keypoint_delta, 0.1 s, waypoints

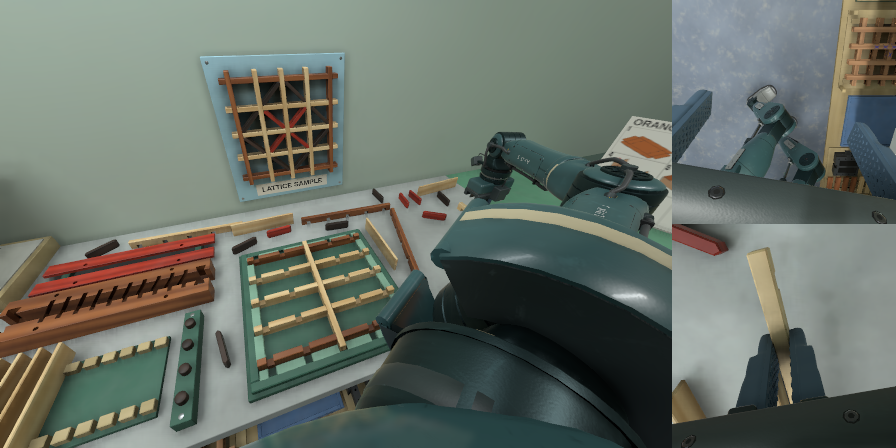R 409 430 591, 0 100 1, 94 0 33, 11. L -463 345 -203, 0 100 0, -11 0 99, 110. Base. Head -50 38. Camera 492, 0 62 79, 100 0 0

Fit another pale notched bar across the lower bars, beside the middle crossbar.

R451485482510499501490499493 L501500499501499501501500501 B499500500 E503500
